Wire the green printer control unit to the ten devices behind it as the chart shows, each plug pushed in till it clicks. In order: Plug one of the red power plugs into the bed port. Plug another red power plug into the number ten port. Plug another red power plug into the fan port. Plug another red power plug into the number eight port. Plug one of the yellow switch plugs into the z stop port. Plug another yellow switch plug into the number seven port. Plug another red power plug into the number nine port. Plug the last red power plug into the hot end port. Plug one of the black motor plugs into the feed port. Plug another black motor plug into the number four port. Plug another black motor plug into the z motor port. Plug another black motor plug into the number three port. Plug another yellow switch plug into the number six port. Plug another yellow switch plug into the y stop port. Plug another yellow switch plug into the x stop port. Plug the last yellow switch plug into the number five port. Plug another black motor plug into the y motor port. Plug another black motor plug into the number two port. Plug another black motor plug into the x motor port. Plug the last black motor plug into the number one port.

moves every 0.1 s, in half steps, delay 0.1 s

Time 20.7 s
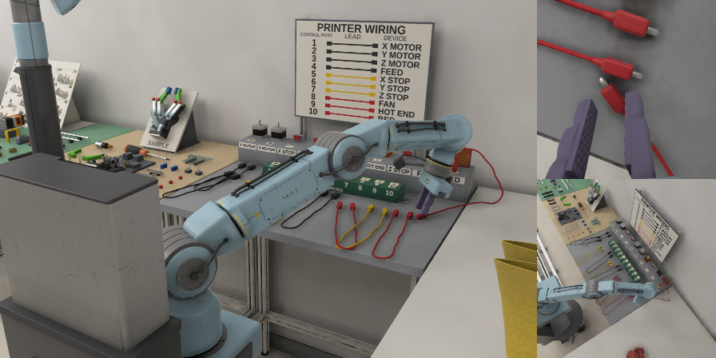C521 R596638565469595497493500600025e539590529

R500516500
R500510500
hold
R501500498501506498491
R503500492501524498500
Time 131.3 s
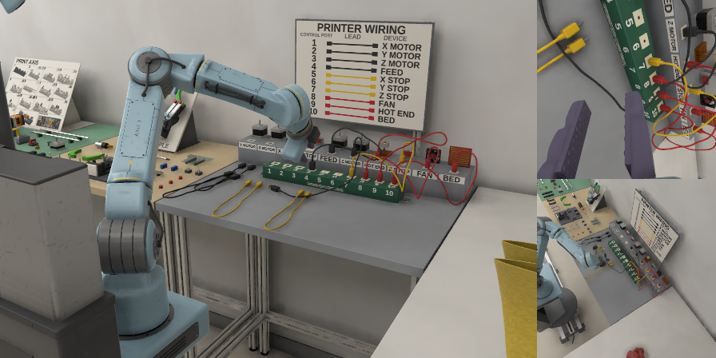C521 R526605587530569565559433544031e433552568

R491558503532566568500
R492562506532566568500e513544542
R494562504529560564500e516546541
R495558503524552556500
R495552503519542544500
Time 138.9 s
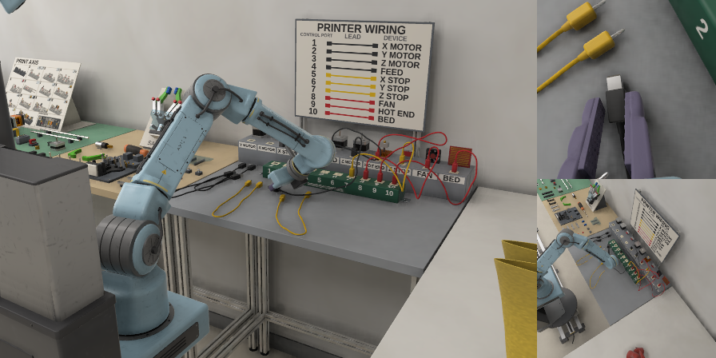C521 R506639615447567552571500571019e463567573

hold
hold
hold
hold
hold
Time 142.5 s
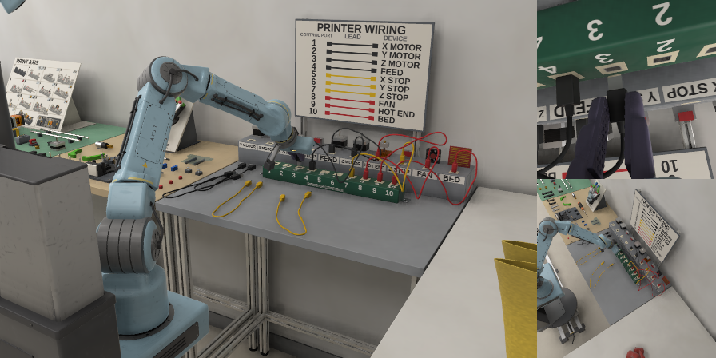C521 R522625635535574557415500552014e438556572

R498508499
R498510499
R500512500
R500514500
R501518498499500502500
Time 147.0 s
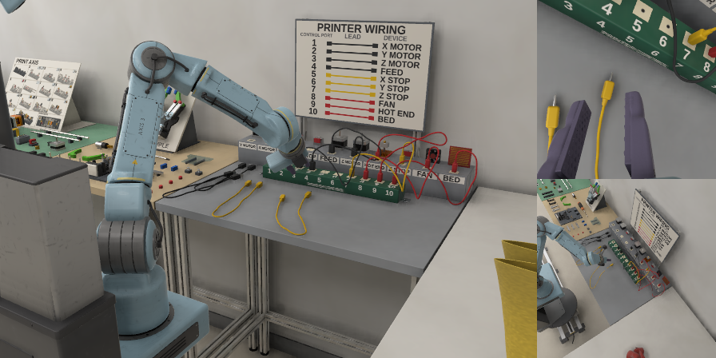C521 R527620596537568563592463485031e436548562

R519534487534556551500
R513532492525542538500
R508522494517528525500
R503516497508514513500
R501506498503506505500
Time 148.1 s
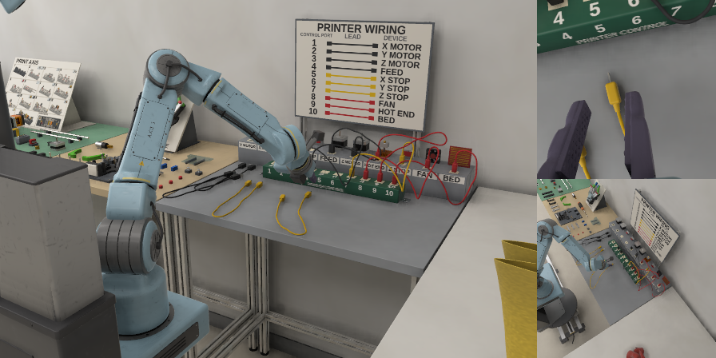C521 R530628595537567564587500450028e442553567

R499538527500486500500
R499542521500488500500e521530526
R501542511
R501532504500498500500
R498520499500498500493
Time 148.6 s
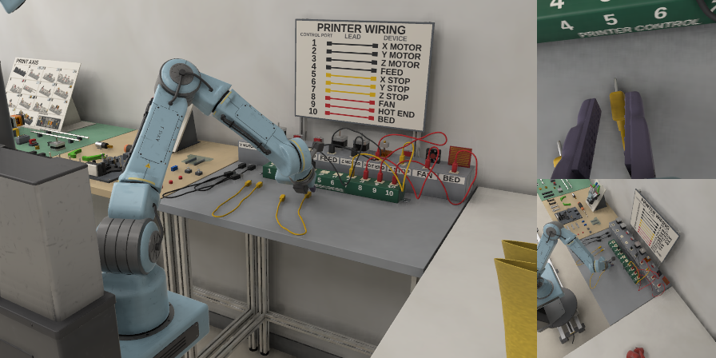C521 R530638600531567567591500458022e447560573

R496508499
R496502501
R497500503
hold
hold
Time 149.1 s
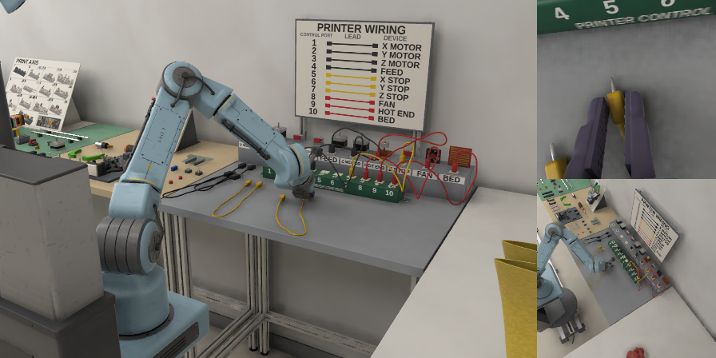C521 R530640601530567568591500459015e447560573

R500500500500500500484
hold
hold
hold
hold
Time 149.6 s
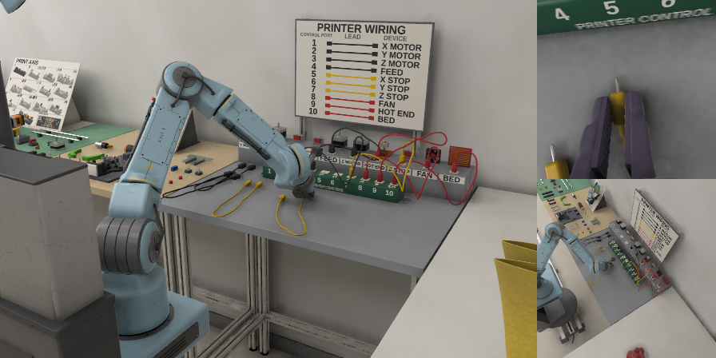C521 R530640601530567568591500459011e447560573

hold
hold
hold
R497494495
R494488492
R495482490497496495500
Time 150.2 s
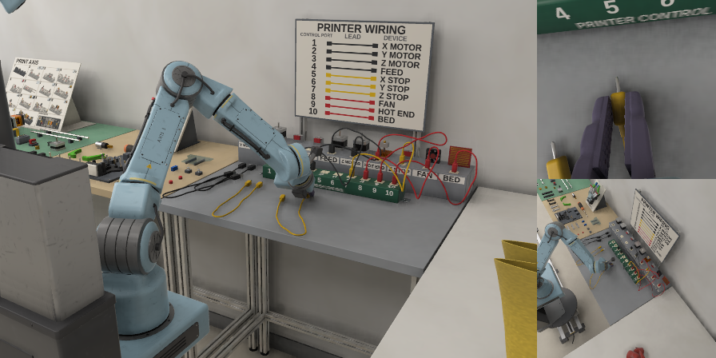C521 R529639600530567568591500459011e447559572

R494482492495490490500
R496480494487476477500
R501478498479462461500
R503476499473446447500
R503476497468438439500
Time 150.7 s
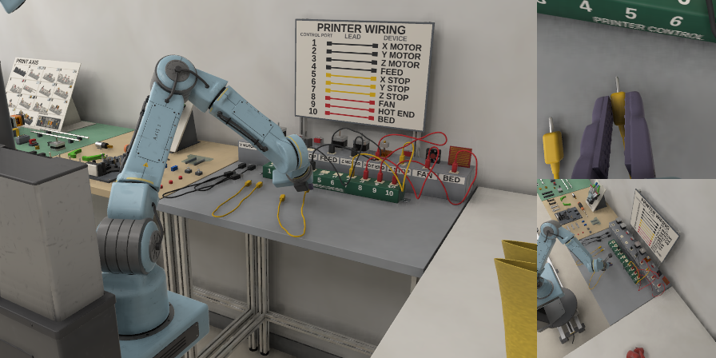C521 R529633598531568566594469488011e444555569

R505476497464434436500e489492494
R505476497462430435500e492492493
R508478496464430436500e496490488
R508478496464430436500e497488484
R508480496462430437500e499486485
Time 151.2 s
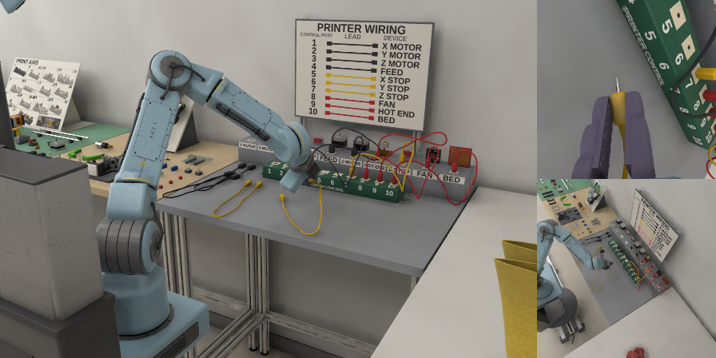C521 R530627597532570563553431550011e443553567

R506480496463430439500e501486485
R508486494464428437500e502488486
R511492497464428437500e506492489
R518498510463428439500e511502499
R526500530461428441500
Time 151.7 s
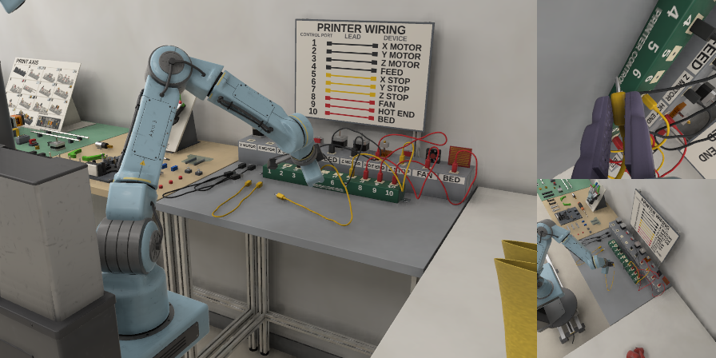C521 R533624597533573560459454579011e444550563

R539504553463432446500
R550504571469440452500
R554506579478456463500e537550542
R550504578485470476500e537554542
R536502556493486489500e529542528
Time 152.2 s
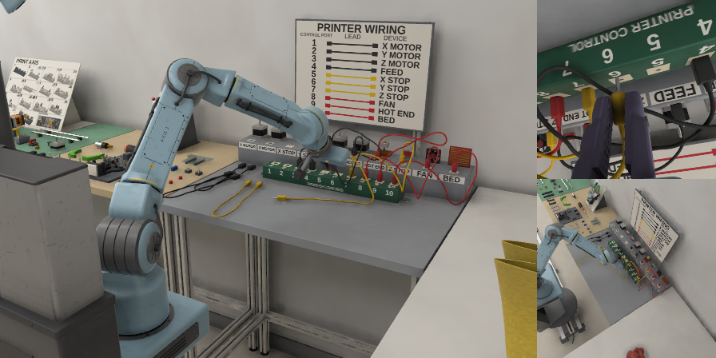C521 R546625615534575556416498554011e453561572

R524500535499496496500
R511500516
hold
hold
hold
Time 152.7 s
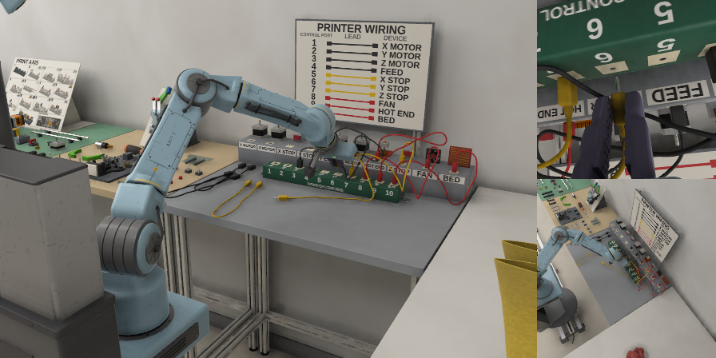C521 R549625620535575557415500552011e455564574

hold
R501504498503500499500
R503508497
R503510497
R500508500
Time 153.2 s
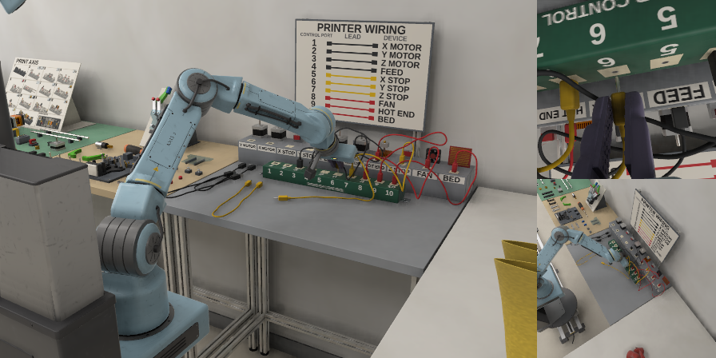C521 R550626619535574558415500552011e456564574

R500508500501500498500
R500510500
R500516500
R499520502
R499524502
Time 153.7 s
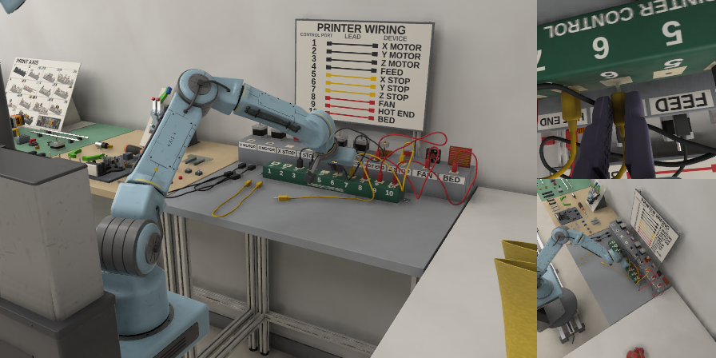C521 R549628619536573558415501552011e456565574

R499522502
R499526502
R499526502
hold
hold
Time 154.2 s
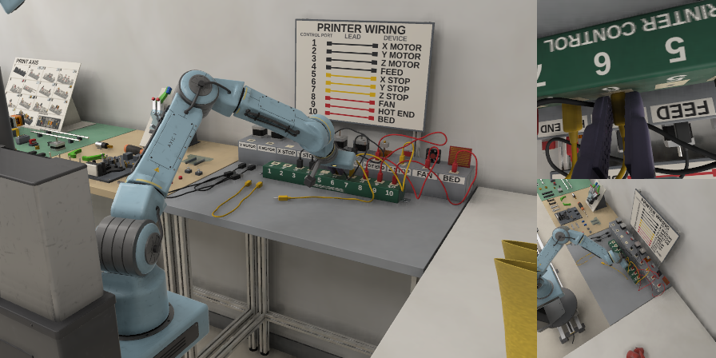C521 R549630619537572559415501552011e456565575

R499514502
R499508502
R499502502
R499498502
hold
hold
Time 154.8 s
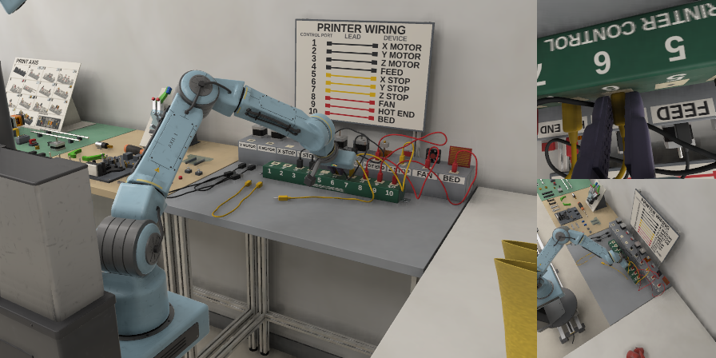C521 R549630619536574558415501552011e456565574

R500506500
R500512500500500500511
R500508500
R502498501499500502500
R499496502
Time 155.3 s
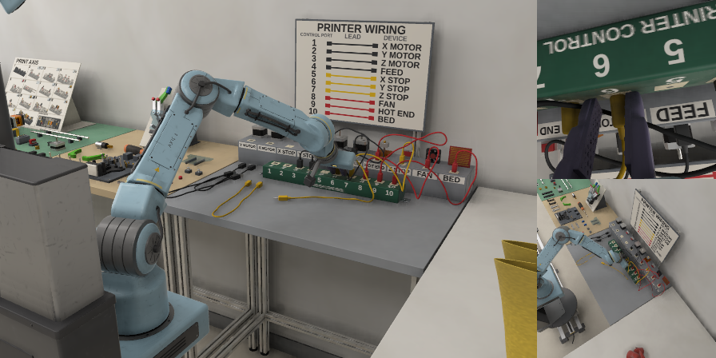C521 R549630620535574558415500552022e457565574

R498494499
R494488494
R490476486e485484493
R487458481
R487446481
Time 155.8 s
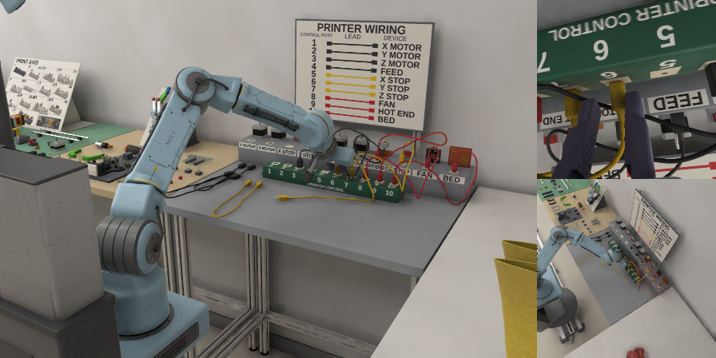C521 R547625617535574558415500552022e454562572

R487442481499502502500
R485450482500504513500
R469464473498510537500
R453476457496518562509e511484478
R435488449490526581500
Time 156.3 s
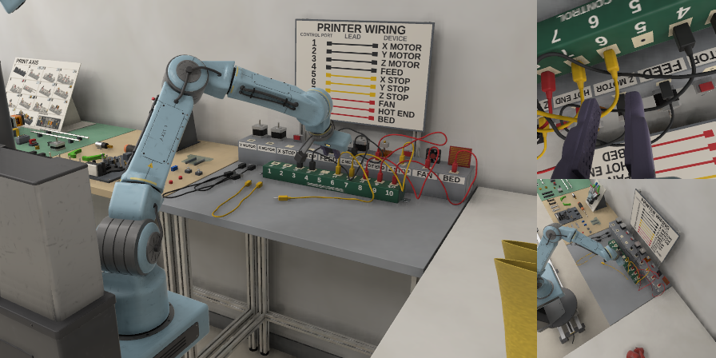C521 R540613610520581555421480558024e452554566

R425500446482534593500
R426504450471536594500
R432510463462536589500
R443524481453536586500e560542518
R454540498445534583500
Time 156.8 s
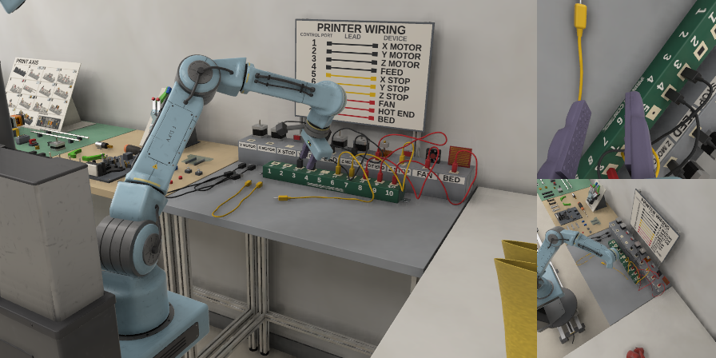C521 R521615599463587534478457587031e462557564

R466552508440530575500
R473552504439526564500
R482546504453516546500
R489534503472508529500e544532494
R494518500487504513500
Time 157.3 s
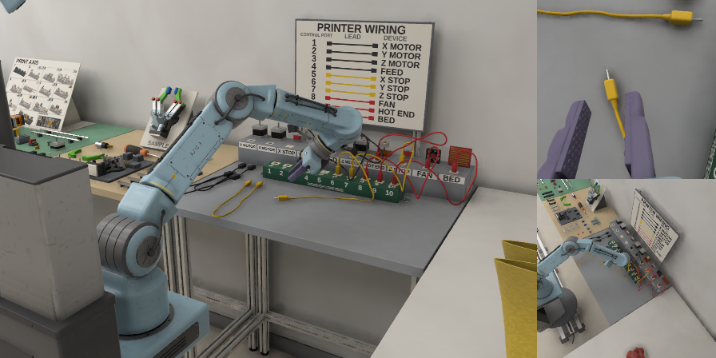C521 R515627600427568508510498600031e479572567

hold
hold
hold
R494506498500500500494
R487514494
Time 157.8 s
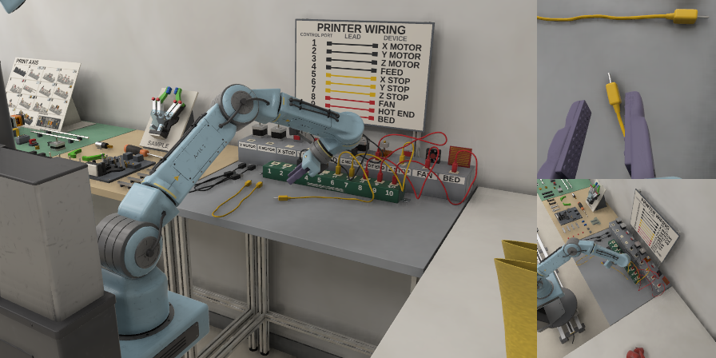C521 R514628600426567508510500599030e480572567

R480526491498498499500
R476536490
R484542492
R491542495
R497532497
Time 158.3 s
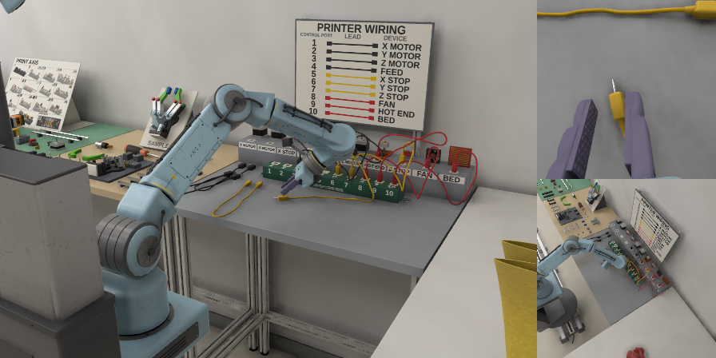C521 R510637598426567507510500600025e476574571

R498518499500498500490
R499508497
R500504494
R500500494
hold
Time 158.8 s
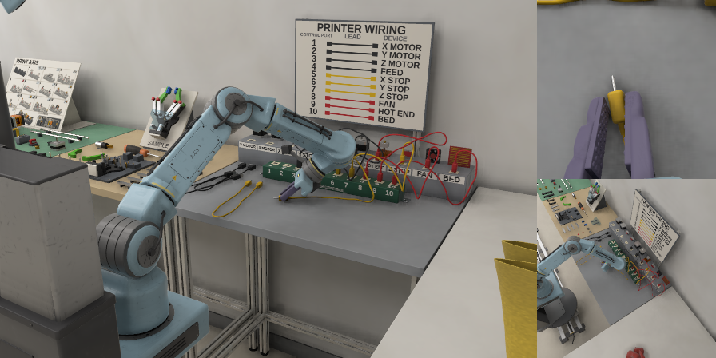C521 R509640597426567506509500600015e476575572

hold
R500500500500500500484
hold
hold
hold
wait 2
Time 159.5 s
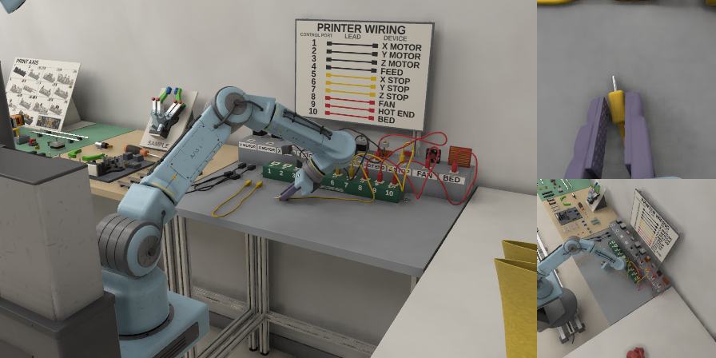C521 R509640597426567506509500600012e476575572

hold
hold
hold
hold
R500488500
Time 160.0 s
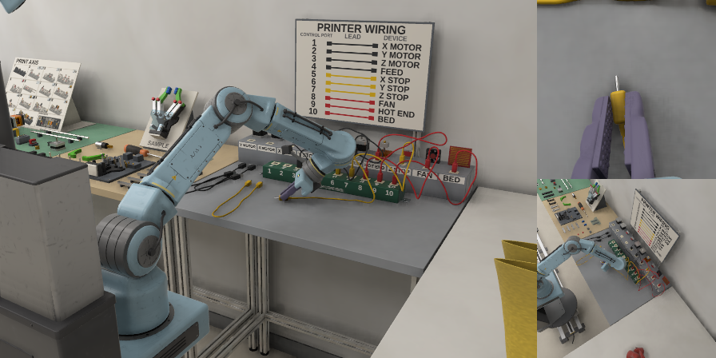C521 R509640597426567506509500600011e476575572

R500472500
R501448503503500499500
R503432505508498494500
R509424518526492479500
R515426537542486463500e453456491
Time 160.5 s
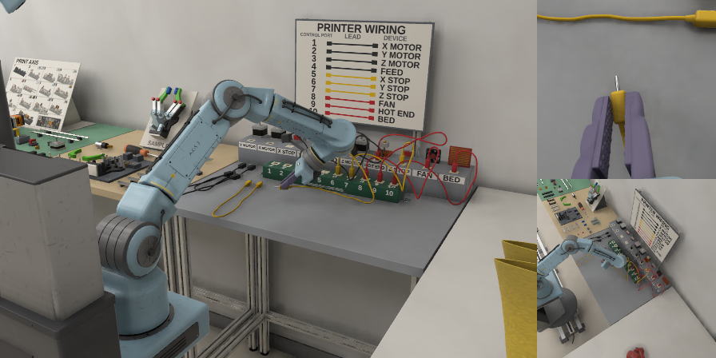C521 R510628598429570509507495600011e473566566

R522426562553478448500e441462501
R529426583557472437500
R538436603553470429500
R543452613548468425500
R545474618541466421500
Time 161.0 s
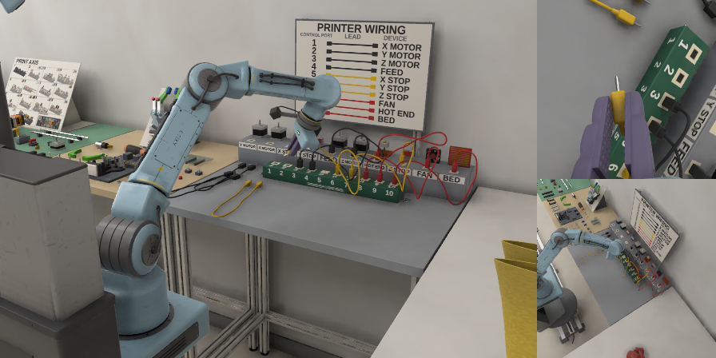C521 R518609618467588534469456584011e460560568

R547488621536466417500e454520537
R545498614526468414500e450526543
R540502602518470413500e450526538
R532508580512476424500e456524532
R523520558507482441500
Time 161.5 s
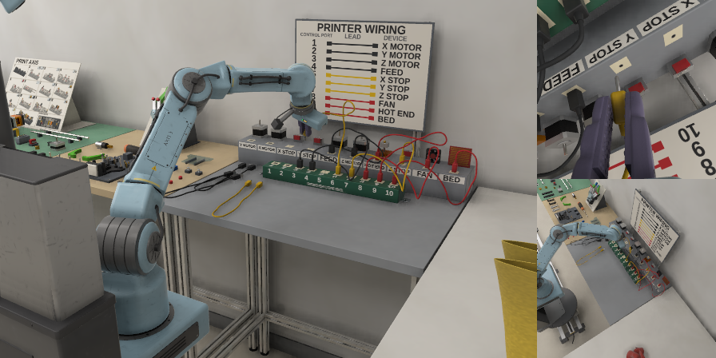C521 R528606645516583553423477559011e451565576

R515536532503492465500
R506544515501498485500
R501538504499500496500
R500524500
R500514500
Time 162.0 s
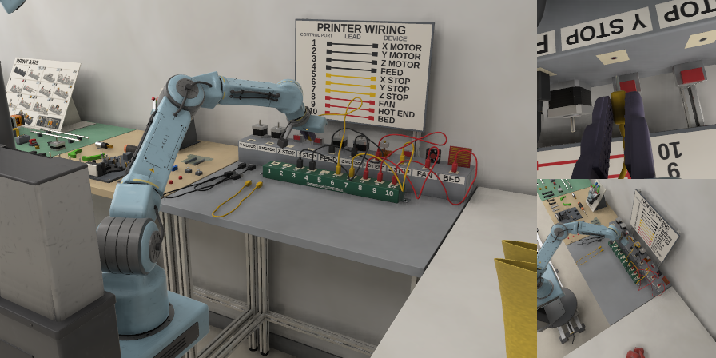C521 R532615653535575557415500552011e446569581

hold
hold
hold
hold
hold
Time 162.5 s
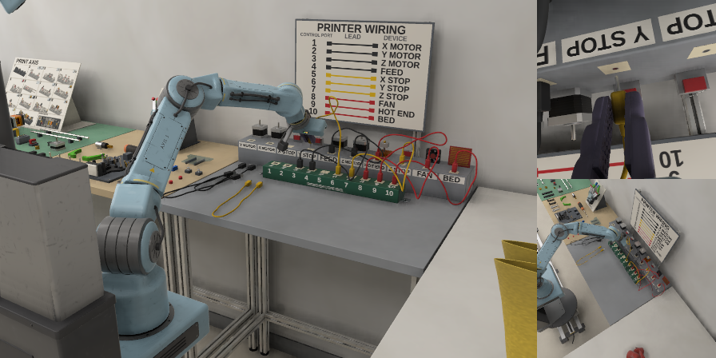C521 R532616653535575557415500552011e446569581

hold
hold
hold
hold
R500502500503500499500
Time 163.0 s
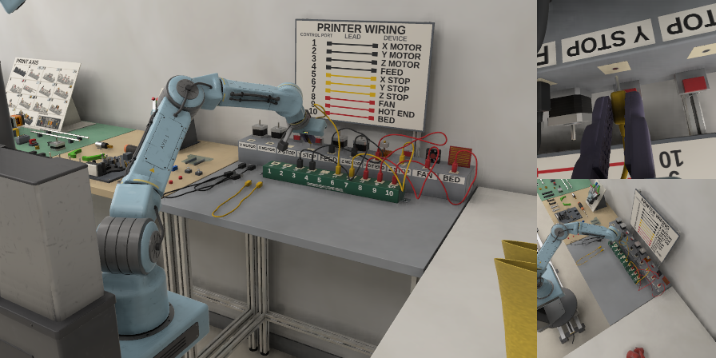C521 R532616653534575557415500552011e446569581

R498504499
R498506499
R500508500
R501510498
R501510498
